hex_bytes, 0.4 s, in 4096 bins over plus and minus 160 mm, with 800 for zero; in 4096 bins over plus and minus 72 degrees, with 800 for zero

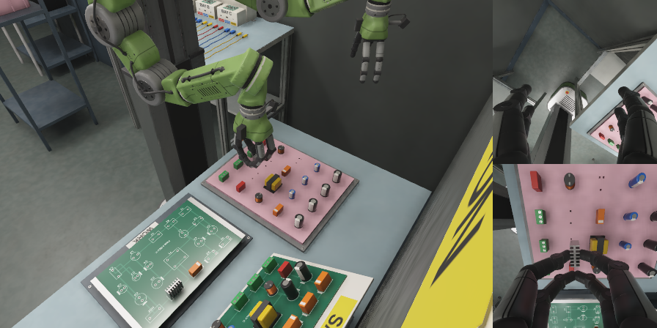R 1 598 611, 1 100 0, 78 0 -63, 7, tips 18 -11 145, 18 12 146, -18 4 145, -18 -5 145. L 329 490 882, 0 100 0, -5 0 -100, 126, tips 18 74 147, 18 -74 147, -18 -74 147, -18 74 147. Base. Camera 682, -2 71 70, 100 3 0

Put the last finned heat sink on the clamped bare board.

3548BC7F8800800800FFF8008008008008008008008008008008008007FD8037FF800800800000800800800800800800800800800800800800800800800
